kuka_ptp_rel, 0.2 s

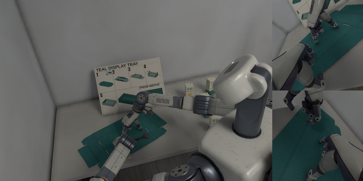R joints 65 2 -58 39 82 -65 -58, 670 33 11, 2 1 -100, 17 99 1, 73, tips 15 -13 123, 15 105 124, 6 44 74, -10 40 66, -21 39 60. L joints 57 46 -77 108 32 -57 58, 568 134 23, 9 -7 -99, -96 25 -11, 32, tips 15 -14 109, 16 -79 110, 6 -44 74, -10 -40 66, -22 -39 60. Torso joints 640. Base. Camera -223 536 987, 70 -45 -56, -60 -80 -11

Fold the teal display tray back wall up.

R: PTP_REL {A1 -0.01, A2 0.02, A3 -0.01, A4 0.05, A5 -0.01, A6 0.00, A7 0.03}
R: GRIP(58.1)
L: PTP_REL {A1 -1.03, A2 -0.63, A3 -0.22, A4 -1.54, A5 -1.09, A6 1.28, A7 0.01}
L: GRIP(32.6)
